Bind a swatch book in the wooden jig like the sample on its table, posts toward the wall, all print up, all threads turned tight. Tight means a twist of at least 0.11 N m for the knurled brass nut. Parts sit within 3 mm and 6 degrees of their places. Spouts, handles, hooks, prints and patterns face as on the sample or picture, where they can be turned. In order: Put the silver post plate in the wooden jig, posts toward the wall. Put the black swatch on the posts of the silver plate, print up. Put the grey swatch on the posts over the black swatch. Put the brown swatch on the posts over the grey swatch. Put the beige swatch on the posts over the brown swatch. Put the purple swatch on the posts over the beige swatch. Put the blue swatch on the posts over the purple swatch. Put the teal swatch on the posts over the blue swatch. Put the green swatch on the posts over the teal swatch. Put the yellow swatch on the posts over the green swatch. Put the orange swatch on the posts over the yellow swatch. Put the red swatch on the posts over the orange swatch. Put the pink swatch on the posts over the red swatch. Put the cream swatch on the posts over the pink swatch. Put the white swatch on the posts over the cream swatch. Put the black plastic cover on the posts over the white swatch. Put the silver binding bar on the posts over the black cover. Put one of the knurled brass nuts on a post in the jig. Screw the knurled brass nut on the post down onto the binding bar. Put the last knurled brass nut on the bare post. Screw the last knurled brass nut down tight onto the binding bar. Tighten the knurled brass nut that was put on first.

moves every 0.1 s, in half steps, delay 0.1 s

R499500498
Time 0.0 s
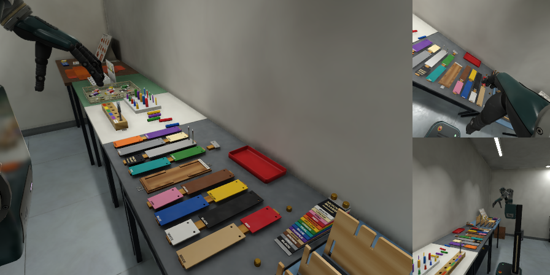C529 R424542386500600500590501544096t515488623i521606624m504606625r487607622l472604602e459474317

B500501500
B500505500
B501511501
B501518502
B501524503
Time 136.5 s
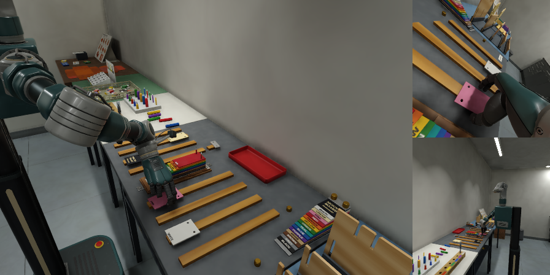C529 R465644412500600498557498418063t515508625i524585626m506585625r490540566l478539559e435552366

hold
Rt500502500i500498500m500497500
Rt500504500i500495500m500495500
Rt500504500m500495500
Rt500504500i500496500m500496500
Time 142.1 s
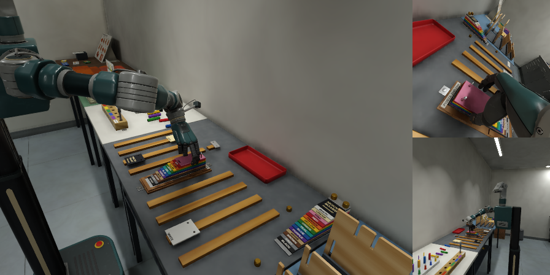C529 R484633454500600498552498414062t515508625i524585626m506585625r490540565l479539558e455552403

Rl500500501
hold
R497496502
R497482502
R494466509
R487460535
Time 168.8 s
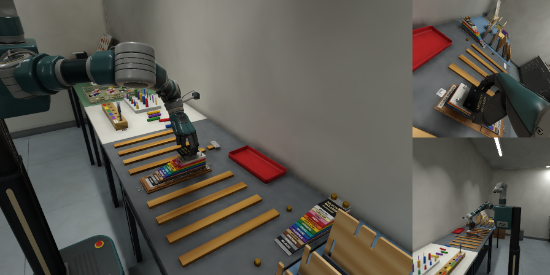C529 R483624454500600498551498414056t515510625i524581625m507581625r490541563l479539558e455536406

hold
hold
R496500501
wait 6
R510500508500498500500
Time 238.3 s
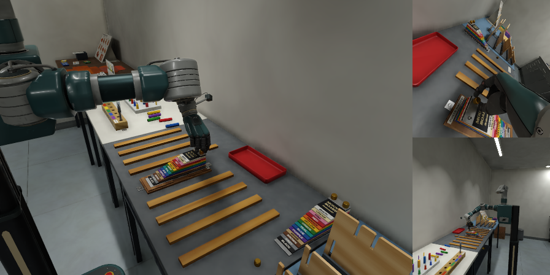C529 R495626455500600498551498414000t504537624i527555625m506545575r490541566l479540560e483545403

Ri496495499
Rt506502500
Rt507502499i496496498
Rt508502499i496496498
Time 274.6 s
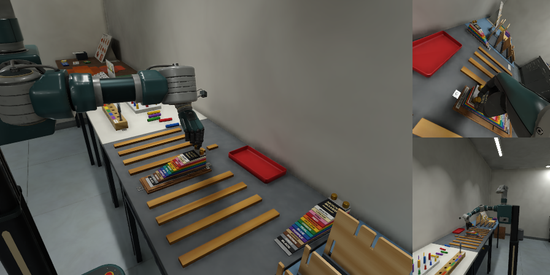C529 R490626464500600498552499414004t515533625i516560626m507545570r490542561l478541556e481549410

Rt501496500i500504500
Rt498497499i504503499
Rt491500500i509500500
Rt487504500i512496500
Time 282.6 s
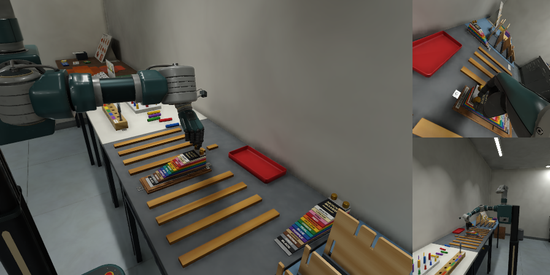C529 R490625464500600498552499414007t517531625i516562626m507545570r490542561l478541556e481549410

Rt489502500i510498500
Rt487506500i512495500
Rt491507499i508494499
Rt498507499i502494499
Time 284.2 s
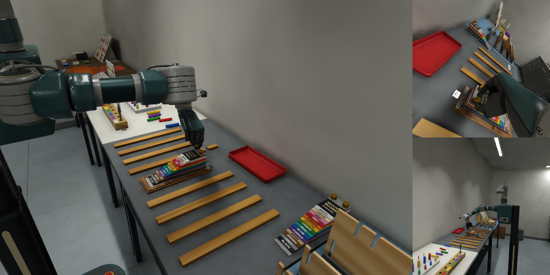C529 R490625464500600498552499414004t513534625i518559626m507545570r490542561l478541556e481549409

Rt502497500i499504500
Rt501496500i500505500
Rt497497500i503503500
Rt492500500i509500500
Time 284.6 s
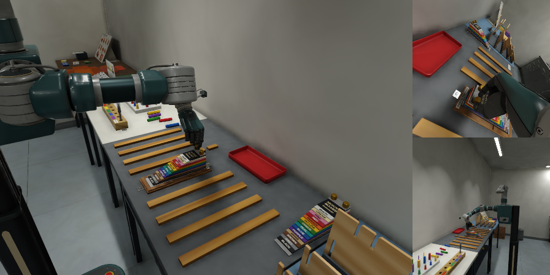C529 R490626464500600498552499414008t517531625i515563626m507545570r490542561l478541556e481549410

Rt487504500i512496500
Rt489506500i511494500
Rt495507499i505494499
Rt502508499i499493498
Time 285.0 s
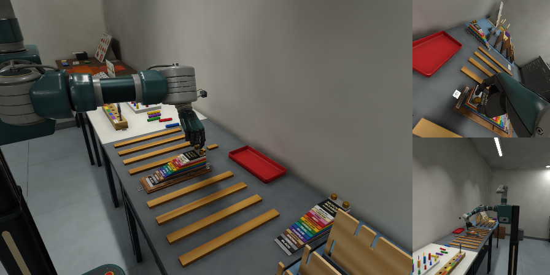C529 R490626464500600498552499414005t505532625i528561626m507545570r490542561l478541556e481549410

Rt506509499i495492498
Rt507505500i495494499
hold
Rt506503500i497496499
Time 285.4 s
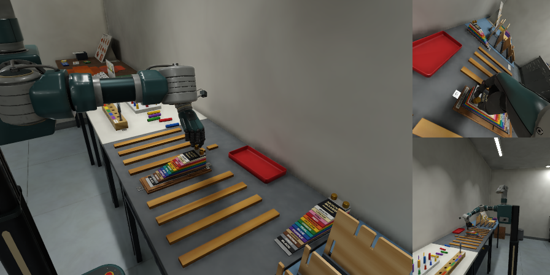C529 R490625464500600498552499414000t506538625i526555625m507545570r490542561l478541556e481549410

Rt507503499i497496498
Rt508503499i496497498
Rt509504498i495497498
Rt509505498i495496498
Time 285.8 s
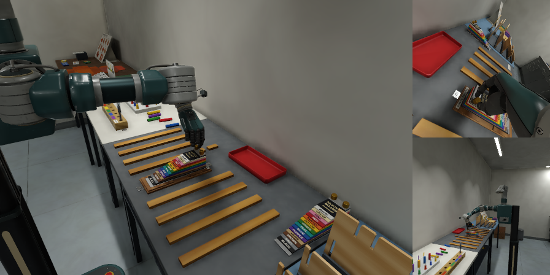C529 R490625464500600498552499414000t508536625i524557625m507545570r490542561l478541556e481549410

Rt508506498i495495498
Rt508507498
Rt504500500i497501500
Rt503497500i498503500
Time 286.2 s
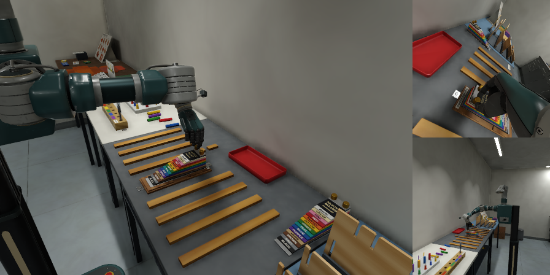C529 R490625464500600498552499414003t514534625i517559625m507545570r490542561l478541556e481549409

Rt502496500i499505500
Rt500497500i502504500
Rt494499500i507502500
Rt488503500i511498500
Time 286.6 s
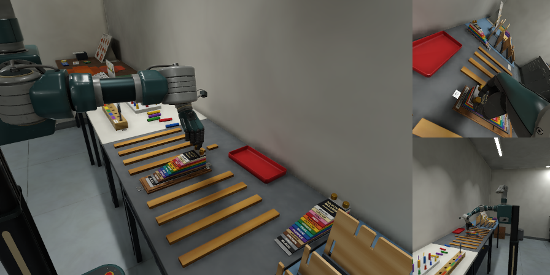C529 R490626464500600498552499414009t517530625i516564625m507545570r490542561l478541556e481549410

Rt487506500i511494500
Rt492507500i507493500
Rt500507499i501493499
Rt505508499i496492498
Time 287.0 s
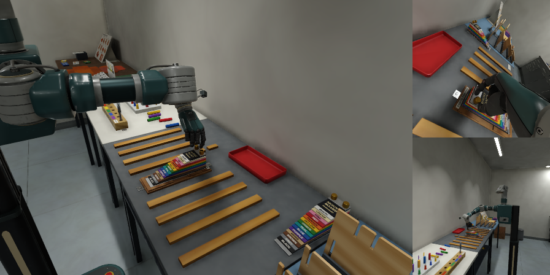C529 R490626464500600498552499414003t503534625i529560626m507545570r490542561l478541556e481549410

Rt507508499i495492498
Rt506504500i496495499
Rt507503500i497496499
Rt507503499i496496498
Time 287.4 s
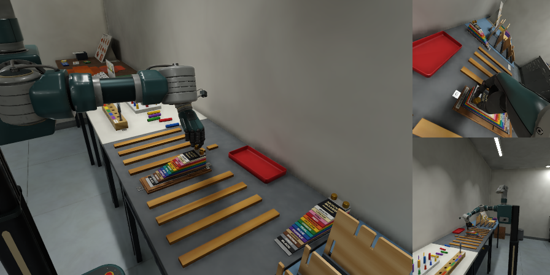C529 R490625464500600498552499414000t505538625i526556625m507545570r490542561l478541556e481549410

Rt508503499i496496498
Rt508504498i495496498
Rt509505498i495496498
Rt509505498i496495498
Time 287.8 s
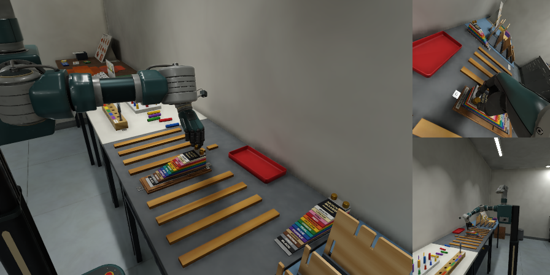C529 R490625463500600498552499414001t509535625i522558626m507545570r490542561l478541556e481549409

Ri497494498
Rt506507498
Rt503499500i498502500
Rt503496500i499505500
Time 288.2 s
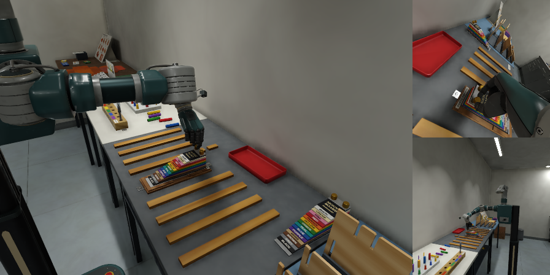C529 R490625464500600498552499414004t515534625i516560626m507545570r490542561l478541556e481549410

Rt501496500i500505500
Rt496497500i504503500
Rt490501500i509499500
Rt487505500i512495500
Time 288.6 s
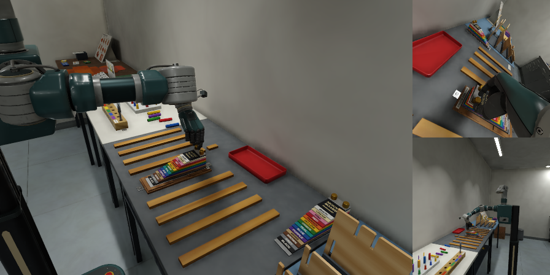C529 R490626464500600498552499414010t516530625i517564626m507545570r490542561l478541556e481549410

Rt490507500i509493500
Rt497507500i504493500
Rt503508500i498493499
Rt506508499i495492498
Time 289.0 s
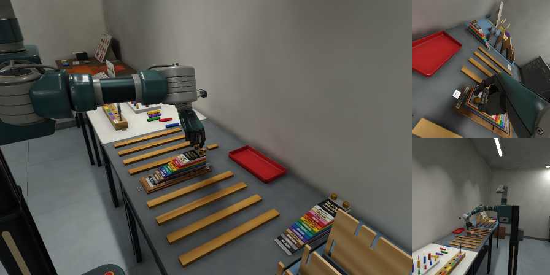C529 R490626464500600498552499414001t503535625i529558626m507545570r490542561l478541556e481549410

Rt507505499i496495498
hold
Rt507503499i497496498
Rt507503499i496496498
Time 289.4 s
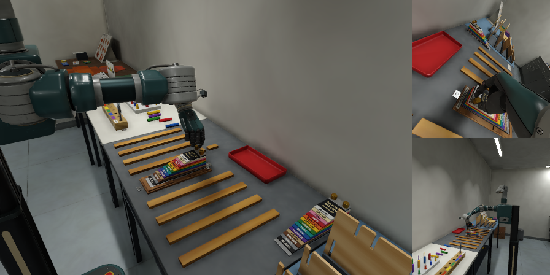C529 R490625464500600498552499414000t506538625i526556626m507545570r490542561l478541556e481549410

Rt508503499i495496498
Rt509504498i495496498
Rt509505498i495495498
Rt508506498i496495498
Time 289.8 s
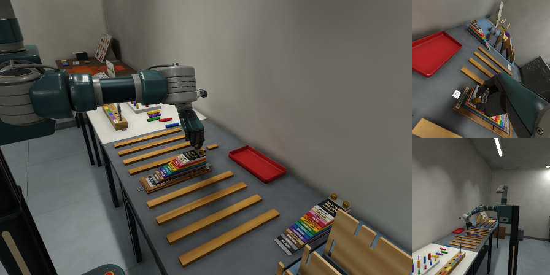C529 R490625464500600498552499414002t510535625i521558626m507545570r490542561l478541556e481549409

Rt507507498i497494498
Rt503500500i497501500
Rt502497500i498504500
Rt501496500i499505500
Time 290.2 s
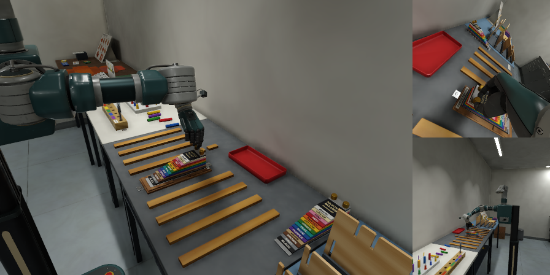C529 R490625464500600498552499414004t516533625i516560626m507545570r490542561l478541556e481549410

Rt499497500i503504500
Rt493499500i508501500
Rt488503500i512497500
Rt487506500i511494500
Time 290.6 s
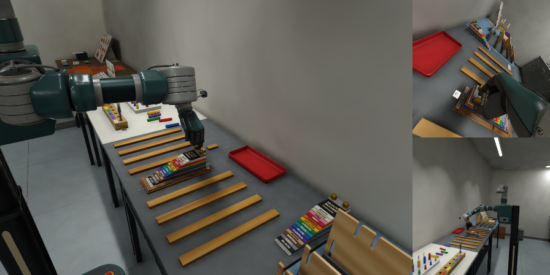C529 R490626464500600498552499414010t514529625i519565626m507545570r490542561l478541556e481549410

Rt493507500i506493500
Rt501508499i500493499
Rt506509499i495492498
Rt507508499i495493498
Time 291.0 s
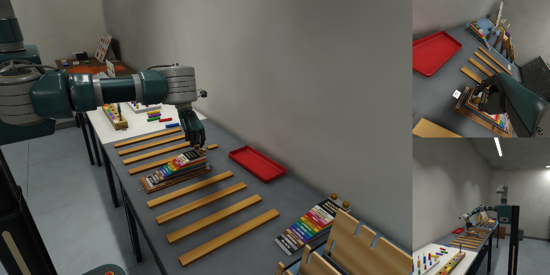C529 R490626464500600498552499414001t503535625i529558626m507545570r490542561l478541556e481549410

Rt506504500i496496499
Rt506503500
Rt507503499i497497498
Rt508503499i496496498
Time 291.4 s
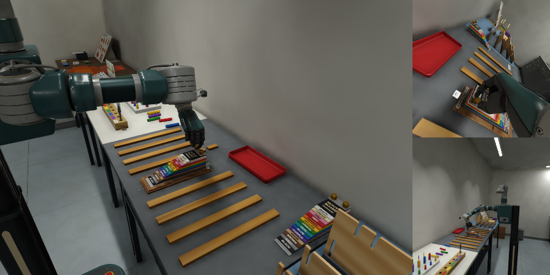C529 R490625464500600498552499414000t506538625i525556626m507545570r490542561l478541556e481549410

Rt508503498i495496498
Rt509504498i495496498
Rt509505498i496495498
Ri497495498
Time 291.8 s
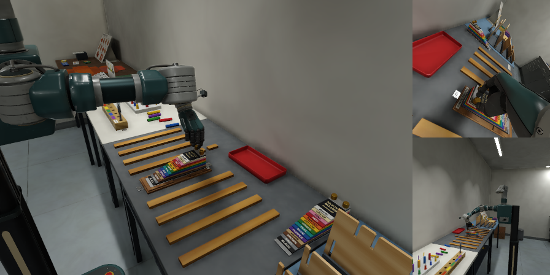C529 R490625464500600498552499414001t510535625i521558625m507545570r490542561l478541556e481549410

Rt506507498
Rt503498500i498503500
Rt502495500i498506500
Rt500496500i500505500
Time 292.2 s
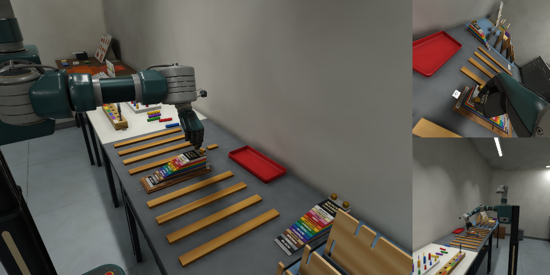C529 R490625464500600498552499414004t516533625i516560625m507545570r490542561l478541556e481549410

Rt495498500i505503500
Rt490502500i511498500
Rt487505500i512495500
Rt491507500i508493500
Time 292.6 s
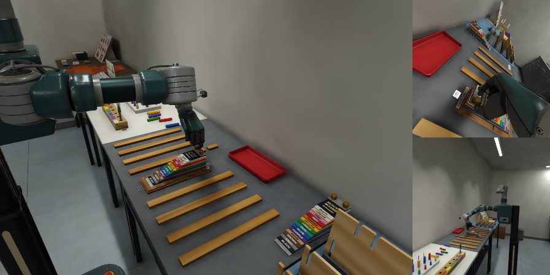C529 R490626464500600498552499414010t511530625i521564625m507545570r490542561l478541556e481549410

Rt498507500i502493500
Rt504508499i497492499
Rt506508499i495492498
Rt506505500i496495499
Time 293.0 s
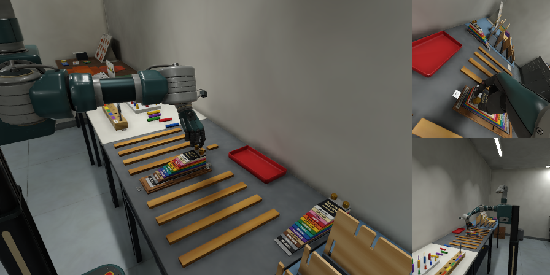C529 R490626464500600498552499414000t504537625i528557626m507545570r490542561l478541556e481549410

Rt506503500i497496499
Rt507503499i497497498
Rt507503499i496497498
Rt508503499i495497498
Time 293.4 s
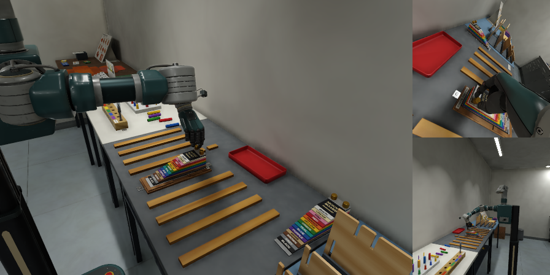C529 R490625464500600498552499414000t507537625i525556626m507545570r490542561l478541556e481549410

Rt508504498i495496498
Rt509505498i496495498
Rt508506498i496495498
Rt507507498
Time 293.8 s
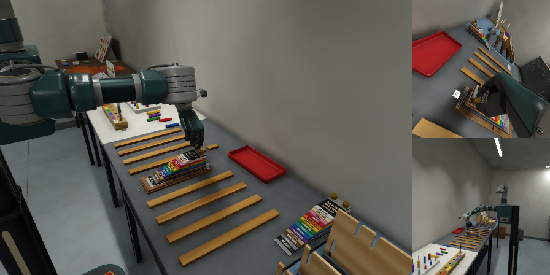C529 R490625464500600498552499414003t512534625i519559626m507545570r490542561l478541556e481549410

Rt504499500i498502500
Rt503496500i499505500
Rt502495500i500505500
Rt497497500i503503500
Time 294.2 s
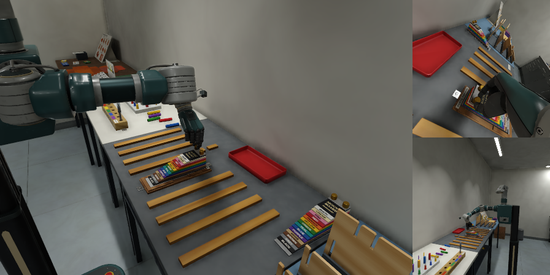C529 R490625464500600498552499414006t516532625i516561625m507545570r490542561l478541556e481549410

Rt491500500i509500500
Rt487504500i512496500
Rt489507500i511494500
Rt495507500i505493500
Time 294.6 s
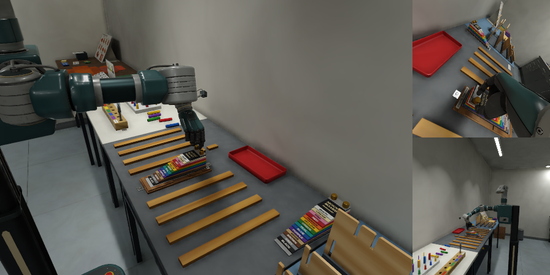C529 R490626464500600498552499414009t509530625i524563625m507545570r490542561l478541556e481549410

Rt502508499i499493499
Rt506508499i495492498
Rt507505500i495494499
Rt506504500i496496499
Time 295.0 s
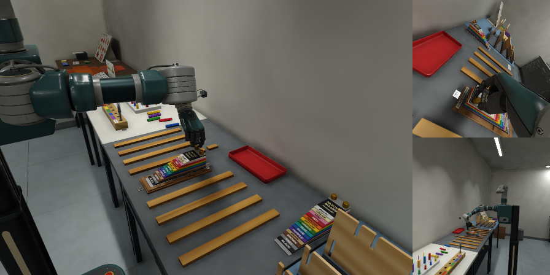C529 R490626464500600498552499414000t505538625i527555625m507545570r490542561l478541556e481549410

Rt506503499
Rt507503499i497497498
Rt508503499i496497498
Rt509504499i495497498
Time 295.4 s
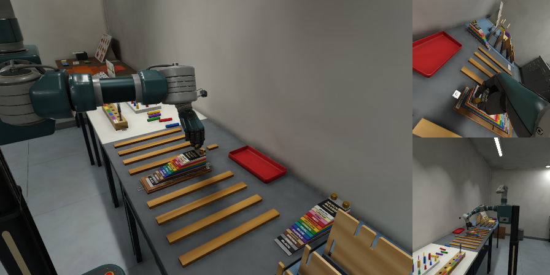C529 R490625464500600498552499414000t507537625i525556626m507545570r490542561l478541556e481549410

Rt509505498i495496498
Rt508506498i495495498
Rt507507498
Rt504506498
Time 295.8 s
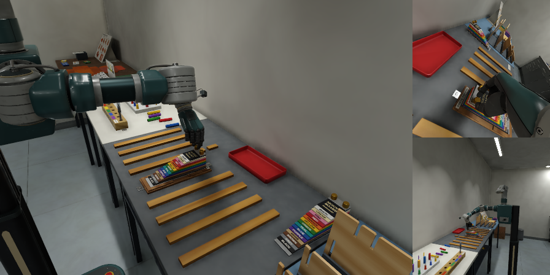C529 R490625464500600498552499414003t513534625i518559625m507545570r490542561l478541556e481549410

Rt502503499i499498499
Rt502497499i499503500
Rt502495500i499505500
hold
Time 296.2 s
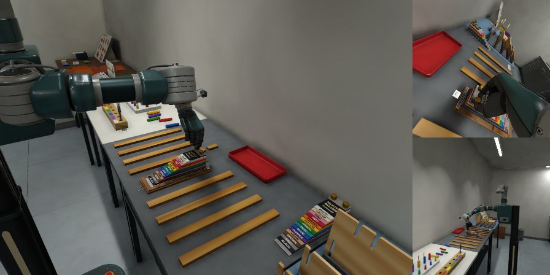C529 R490625464500600498552499414004t516533625i516560625m507545570r490542561l478541556e481549410

Rt500498500i500503500
Rt499499500i501502500
hold
Ri499500500
Rt499500500i499500500m500500502r500499503l500499501
Rt498500500m499500502r500498504l500498503
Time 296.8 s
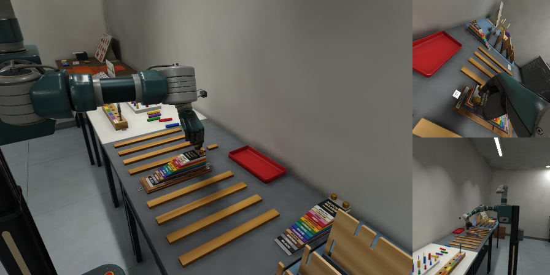C529 R490626464500600498552499414011t517529625i515565625m507545570r490542561l478541556e481549410

Rm499500502
R497502499m500500502r500500502l501499503
R497504499m500500502r500500501
R497504499r500500501
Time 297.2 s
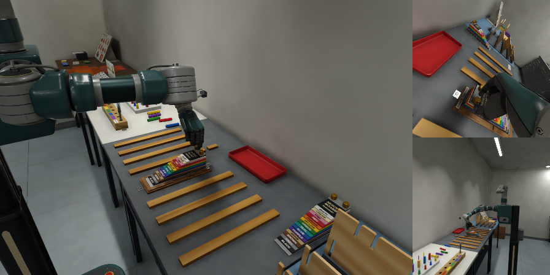C529 R490626464500600498552499414011t515529625i515565625m506544572r490541565l479539559e481550410

Rm500499501
Rm500499501
hold
Rt500502500
Rt500506500i500496500
hold
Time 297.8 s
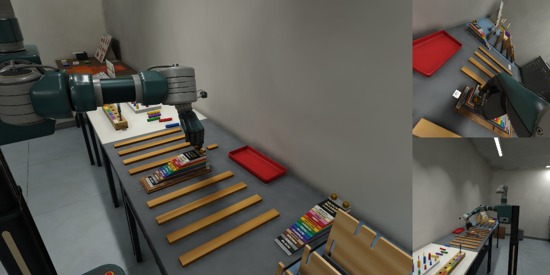C529 R490626463500600498552499414009t515530625i515565625m506543574r490540566l479539560e481550410

Rt500506500i500495500
Rt500500499i500495500
Rt500504499i500498500
Rt501508497i501495498m500500498r500500498l500501498
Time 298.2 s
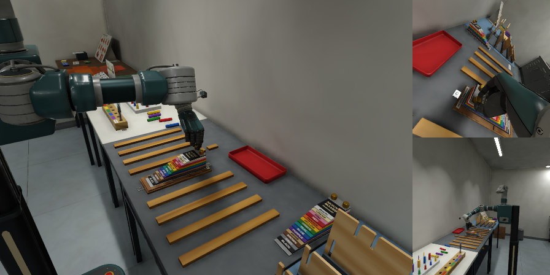C529 R490626464500600498552499414005t515532625i515561626m506543574r490540566l479539560e481550410

Rt501509498m500500497r500500497l500500497
Rt501509498i501495498m500500497
Rm500500497r500500497l501500497
Ri501494498m500500497r500500497
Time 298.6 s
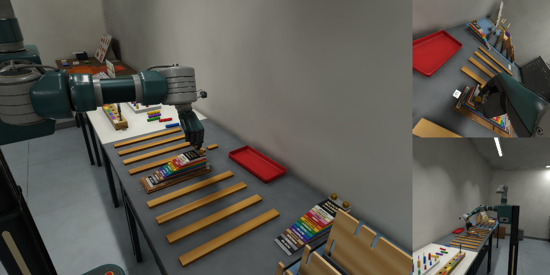C529 R490626464500600498552499414004t515534625i516561625m506544571r490540563l479539557e481550410

Rm500500497l501501498
hold
Rm500500498r500501498l500501499
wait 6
Rt501504499i501496499m500500501r500500501l500500501
Rt500497500i500503500m500500502r500500502l500500502
Rt499495500i500505500m500500503r500500503
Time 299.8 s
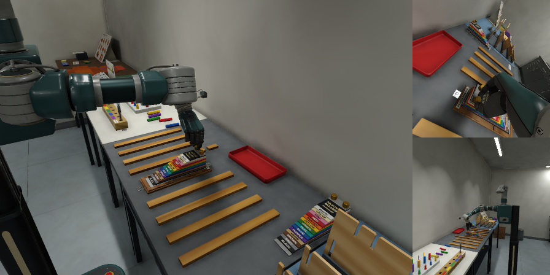C529 R490626464500600498552499414004t515534625i516561625m507544567r490541560l479540554e481550410

Rt496497500i504504500m500500503l501500502
Rt491501500i509500500m500500503r500500502l501500502
Rt488505500i511495500r500499502
Rt489506500i509494500m500500502l500500502
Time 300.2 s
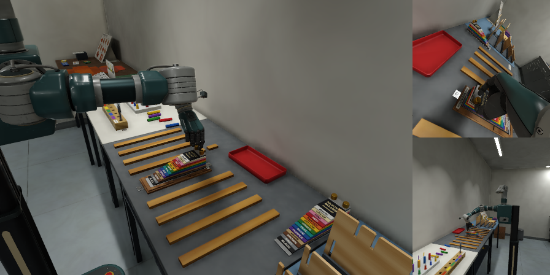C529 R490626463500600498552499414009t511530625i520565625m507544571r490541563l479540557e481550409

Rt496507500i503494500r500500501
Rt503508499i498493499r500500501
Rt507509499i495492498m500500501
Rt507505500r500500501
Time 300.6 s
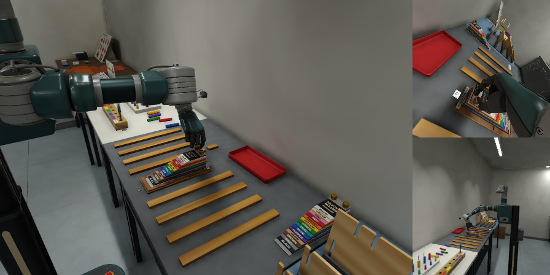C529 R490626463500600498552499414000t503538625i527557625m507544573r490541564l479540559e481550409

Rt506503500i497496499
Rt507503500i497496499l500499501
Rt507503499i496497498
Rt508503499i495496498m500501501r500500501
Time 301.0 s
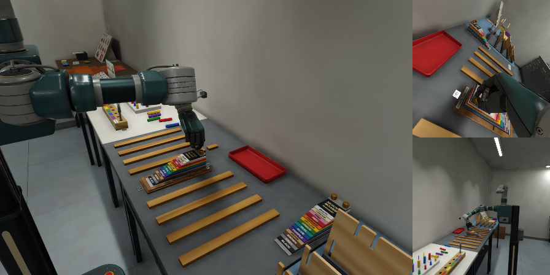C529 R490626463500600498552499414000t505538625i525557625m507544573r490540565l479540559e481550409

Rt509503498i495496498
Rt510504498i496495498
Ri496495498
Rt508507498
